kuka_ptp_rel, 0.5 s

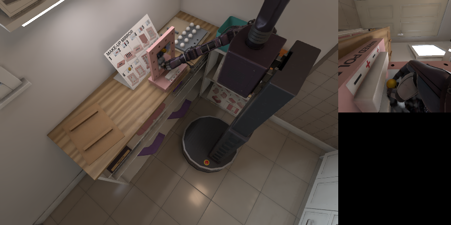R joints 33 40 -72 89 5 2 -7, 503 -37 876, 74 22 -64, -1 95 31, 9, tips 12 24 104, 13 54 104, 6 36 55, -8 34 50, -17 33 45. Torso joints 780. Base. Camera -22 556 1817, 29 -32 -90, -79 -61 -4

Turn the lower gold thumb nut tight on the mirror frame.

PTP_REL {A1 9.33, A2 1.19, A3 -11.14, A4 7.48, A5 -1.85, A6 -18.56, A7 0.52}
GRIP(14.7)
SET_thumb({thumb_x -4.0, thumb_y -24.5, thumb_z 7.4})
SET_index({index_x -1.6, index_y 24.1, index_z 8.3})
SET_middle({middle_x 0.0, middle_y 0.0, middle_z 3.4})
SET_ring({ring_x 0.1, ring_y -0.1, ring_z 1.7})
SET_little({little_x -0.5, little_y 0.1, little_z 0.9})
